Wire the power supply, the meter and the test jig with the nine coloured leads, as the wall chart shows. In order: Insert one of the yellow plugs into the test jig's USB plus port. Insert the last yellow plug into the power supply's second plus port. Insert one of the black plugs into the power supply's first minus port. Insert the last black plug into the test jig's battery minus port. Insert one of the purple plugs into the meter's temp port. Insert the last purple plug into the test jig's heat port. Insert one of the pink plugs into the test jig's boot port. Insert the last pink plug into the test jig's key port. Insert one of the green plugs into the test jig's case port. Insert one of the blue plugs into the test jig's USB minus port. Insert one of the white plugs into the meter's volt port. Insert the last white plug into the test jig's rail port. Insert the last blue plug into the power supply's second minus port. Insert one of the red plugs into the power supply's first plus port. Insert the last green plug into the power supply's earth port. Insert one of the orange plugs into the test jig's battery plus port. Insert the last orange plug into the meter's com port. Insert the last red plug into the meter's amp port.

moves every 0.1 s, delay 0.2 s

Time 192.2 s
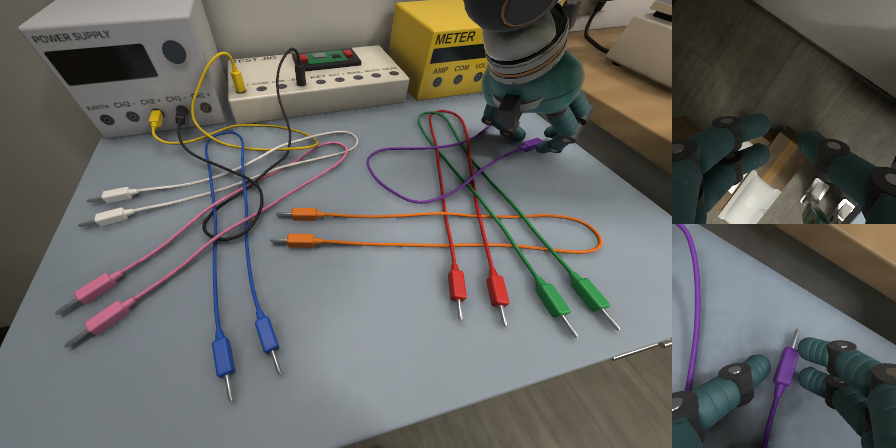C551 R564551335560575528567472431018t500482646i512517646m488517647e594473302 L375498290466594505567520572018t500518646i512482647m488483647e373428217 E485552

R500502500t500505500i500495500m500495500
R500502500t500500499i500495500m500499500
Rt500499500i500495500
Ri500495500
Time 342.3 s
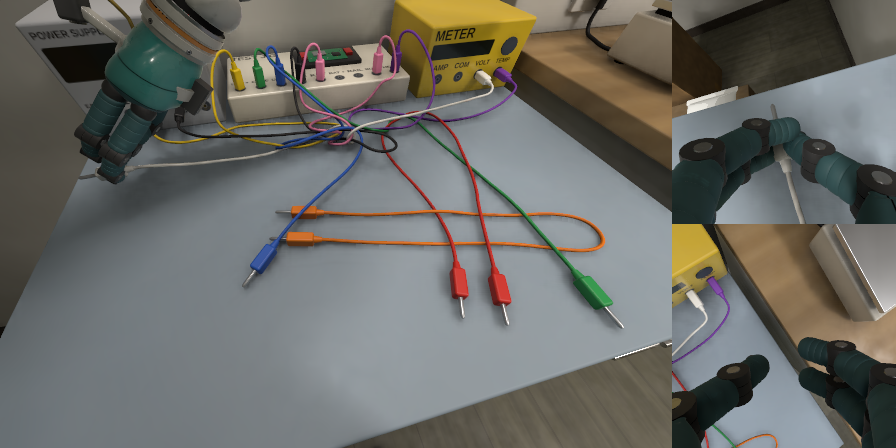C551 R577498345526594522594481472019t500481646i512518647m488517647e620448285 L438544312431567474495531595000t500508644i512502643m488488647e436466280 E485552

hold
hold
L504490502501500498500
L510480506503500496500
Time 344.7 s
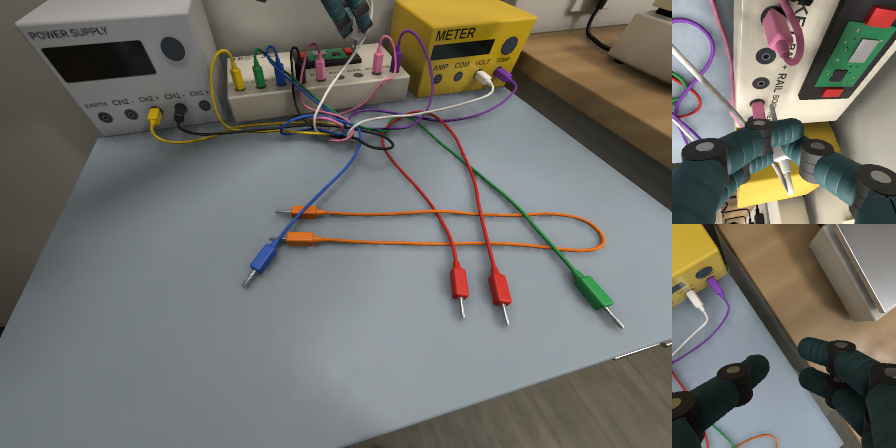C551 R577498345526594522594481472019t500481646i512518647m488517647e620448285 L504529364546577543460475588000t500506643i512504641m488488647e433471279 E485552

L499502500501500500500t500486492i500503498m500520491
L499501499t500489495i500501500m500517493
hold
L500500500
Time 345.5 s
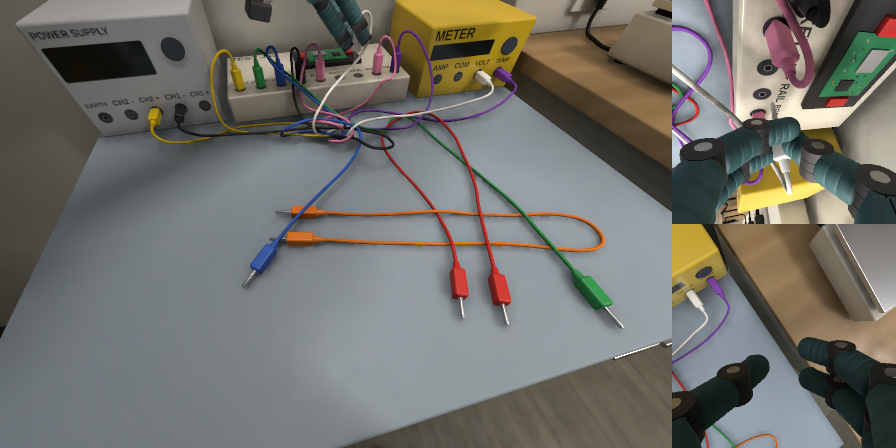C551 R577498345526594522594481472019t500481646i512518647m488517647e620448285 L505531364548576544460474588000t500507644i512502643m488487648e433474278 E485552

L502504499
L501505499
L500505500
L500505500
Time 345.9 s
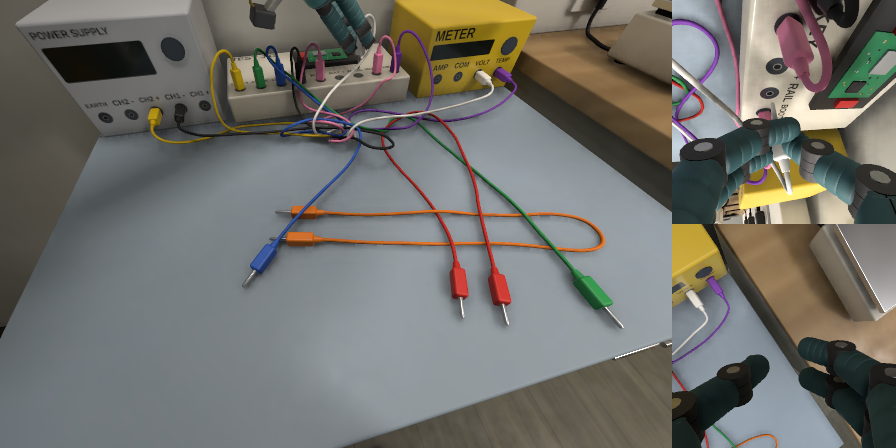C551 R577498345526594522594481472019t500481646i512518647m488517647e620448285 L506533364550575543459477588000t500507644i512502643m488487648e434475278 E485552

L500506500
L500506500
L500505500
L500505500
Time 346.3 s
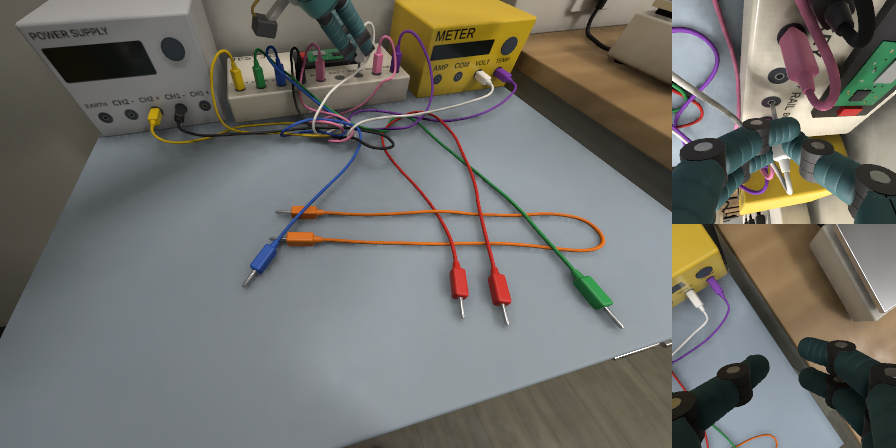C551 R577498345526594522594481472019t500481646i512518647m488517647e620448285 L506535364550575543459477588000t500507644i512502643m488487648e435477278 E485552

L500505500
L499505500t500486493i500504498m500518492
Lt500483491i500506497m500521491
L500500500500500500500t500479488i500509495m500524489
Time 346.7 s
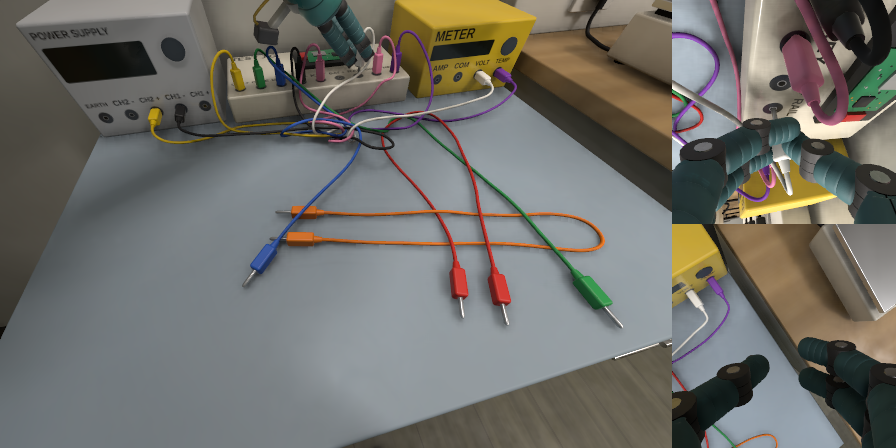C551 R577498345526594522594481472019t500481646i512518647m488517647e620448285 L506537364550575543459477588000t500507644i512502643m488487648e435478278 E485552

Lt500477486i500511494m500526487
hold
hold
hold
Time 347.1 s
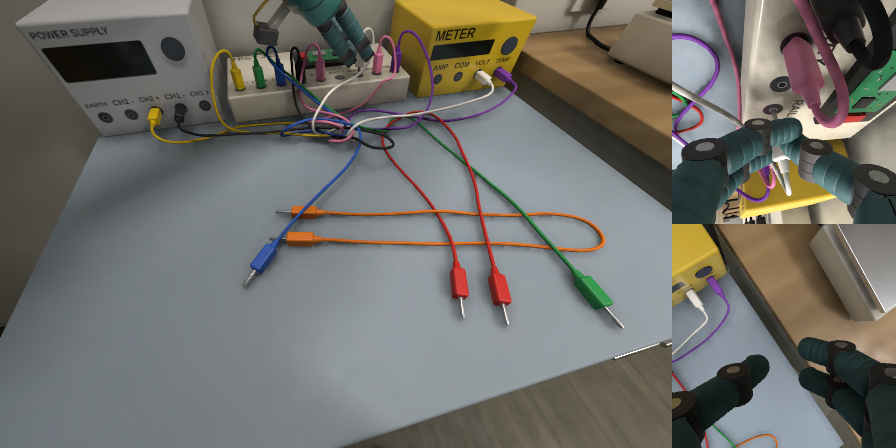C551 R577498345526594522594480472019t500481646i512518647m488517647e620448285 L506537364551575543459477588000t500506644i512504642m488487648e435478278 E485552

hold
Lt500479487i500509495m500526488
L500504500499500500500t500484492i500504498m500521491
L500508499t500488495i500501500m500517493
L499512499t500486493i500503499m500519492
L499514499t500482490i500507496m500522490
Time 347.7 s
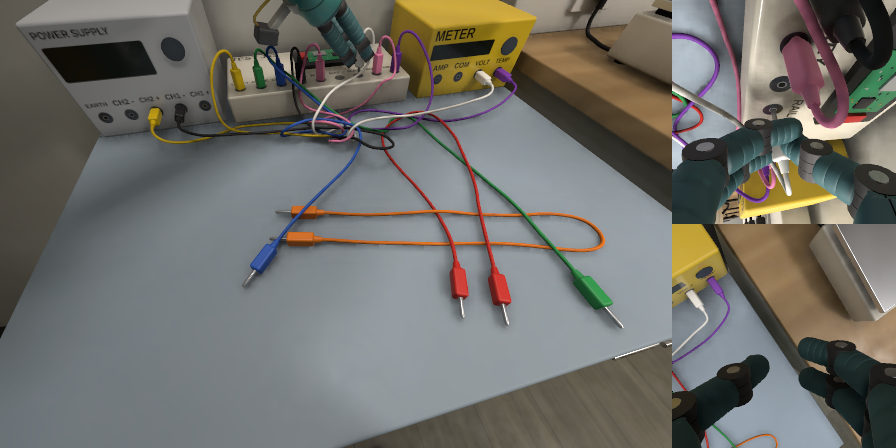C551 R577498345526594522594481472019t500481646i512518647m488517647e620448285 L506537364551575543459478588000t500506644i512503642m488487648e436478278 E485552

L500511500t500479487i500510494m500525488
L500513500t500476485i500512493m500527487
L500512499t500474483i500513492m500530485
L500512499t500473481i500514491m500531483
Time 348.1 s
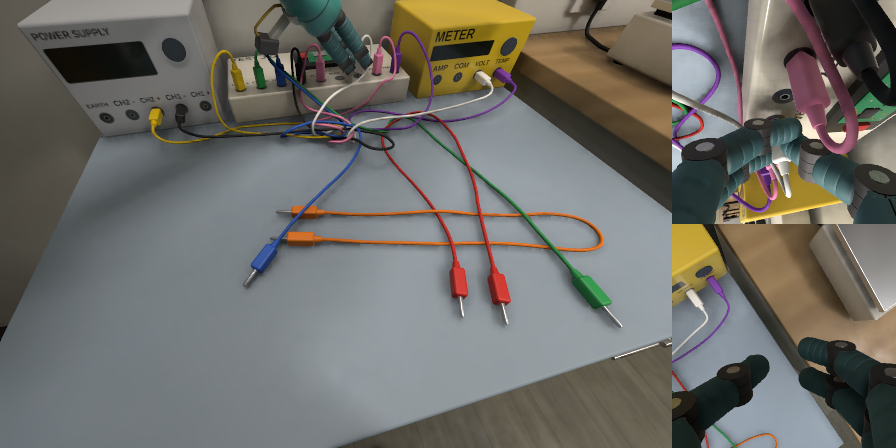C551 R577498345526594522594480472019t500481646i512518647m488517647e620448285 L506539364551575543459478588000t500506643i512504642m488487648e436480277 E485552

L500509500t500473482m500531484
L500510499
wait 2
L500503499
L500497500
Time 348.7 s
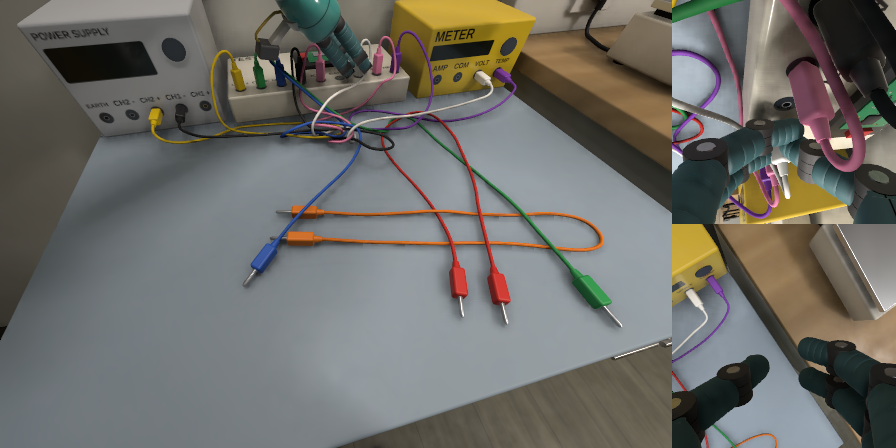C551 R577498345526594522594480472019t500481646i512518647m488517647e620448285 L506540364551574543458478588000t500505643i512505641m488487648e436481277 E485552

L501497500
hold
Lt500478486i500510494m500528486
Lt500479487i500509495m500527487
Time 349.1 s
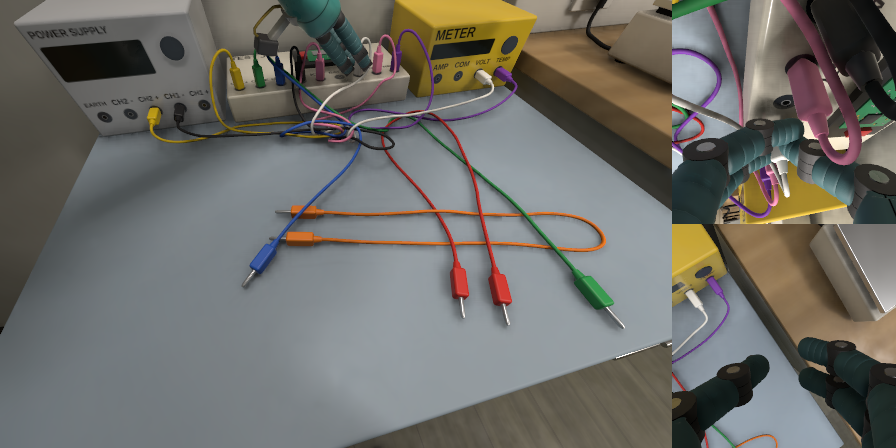C551 R577498345526594521594480472019t500481646i512518647m488517647e620448285 L506539363551575542459478588000t500505643i512505641m488487648e436480277 E485552

L500500500t500476484i500511493m500529485
hold
hold
hold
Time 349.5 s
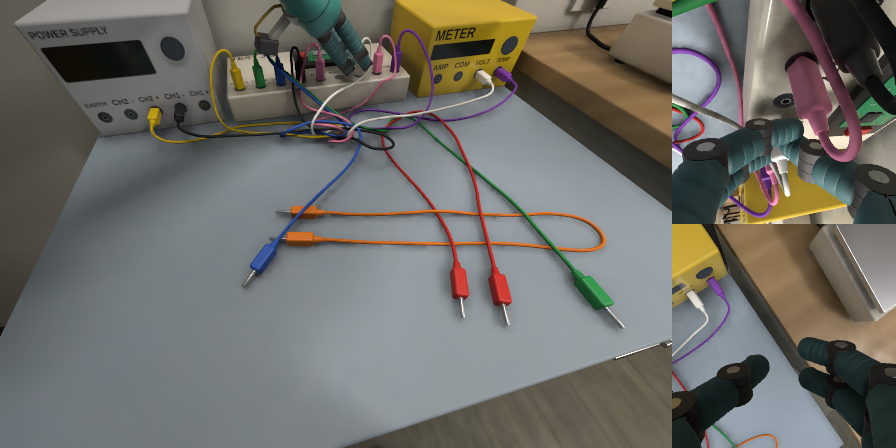C551 R577498345526594522594481472019t500481646i512518647m488517647e620448285 L506539364550575542459478588000t500505643i512504642m488487648e436480277 E485552

hold
Lt500481489i500506496m500524488
Lt500496497i500492502m500511494
Lt500510502i500481505m500499498
Lt500513503i500480505m500496499
Lt500513502m500496499
